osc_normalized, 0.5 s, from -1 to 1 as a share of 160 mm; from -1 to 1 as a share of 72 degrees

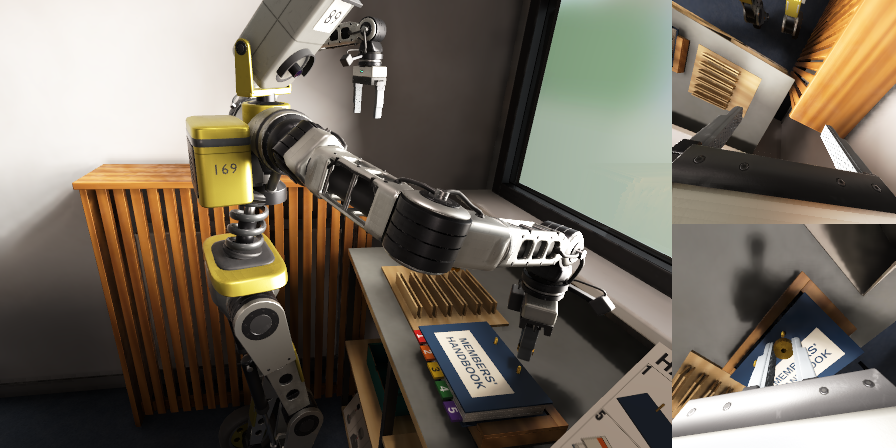R 371 -496 131, 0 0 -100, -78 -62 0, 23. L 374 150 468, 0 0 -100, 0 100 0, 110. Base. Camera -180 -840 590, 39 83 -39, 91 -41 4

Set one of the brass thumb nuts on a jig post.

[0.001, 0.001, -0.162, 0.000, -0.001, 0.215, 1.00, 0.000, 0.000, 0.000, 0.000, 0.000, 0.000, -1.00, 0.000, 0.000, 0.000]
